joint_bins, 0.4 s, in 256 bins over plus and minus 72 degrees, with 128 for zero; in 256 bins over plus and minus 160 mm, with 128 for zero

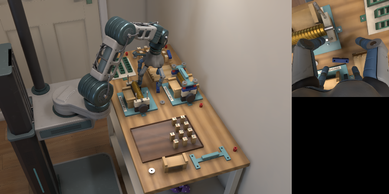R joints 44 -72 28 97 -14 62 10, 490 104 84, -16 4 -99, 86 50 -12, 123, tips 0 -71 158, 71 0 157, 0 71 158, -71 0 157. Torso joints 590. Base. Camera 73 -1135 1141, 23 70 -68, 95 -31 0

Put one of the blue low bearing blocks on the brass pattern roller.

128 128 134 130 131 120 125 196 128 128 128 128 128 128 128 128 128 128 128 128 128 128 128 128
